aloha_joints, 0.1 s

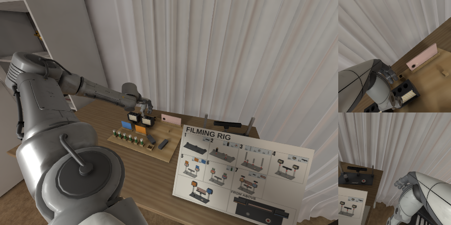R joints 69 57 -33 93 -100 82 -141, 649 -147 320, -10 28 -95, 98 21 -4, 104, tips 9 -10 133, 25 112 135, 7 113 135, -11 113 131. L joints 79 112 -114 109 56 -26 64, 504 687 109, 0 0 -100, -92 -40 0, 45, tips 14 -20 134, 26 -81 135, 7 -81 135, -11 -43 71. Torso joints 667. Base. Head 46 33. Camera 122 71 586, 58 61 -55, 72 -69 0
[1.382, 1.948, -1.987, 1.898, 0.975, -0.454, 1.117, 0.43, 0.014, -0.020, 0.134, 0.026, -0.081, 0.135, 0.007, -0.081, 0.135, -0.011, -0.043, 0.071, 1.208, 1.001, -0.579, 1.624, -1.753, 1.440, -2.460, 1.00, 0.009, -0.010, 0.133, 0.025, 0.112, 0.135, 0.007, 0.113, 0.135, -0.011, 0.113, 0.131, 0.667, 0.000, 0.000, 0.000, 0.809, 0.572]

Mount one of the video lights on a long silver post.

[1.373, 1.941, -1.993, 1.894, 0.950, -0.443, 1.144, 0.43, 0.013, -0.020, 0.134, 0.026, -0.081, 0.135, 0.007, -0.081, 0.135, -0.011, -0.044, 0.071, 1.209, 1.001, -0.580, 1.625, -1.753, 1.440, -2.459, 1.00, 0.009, -0.010, 0.133, 0.025, 0.112, 0.135, 0.007, 0.113, 0.135, -0.011, 0.113, 0.131, 0.667, 0.000, 0.000, 0.000, 0.809, 0.572]
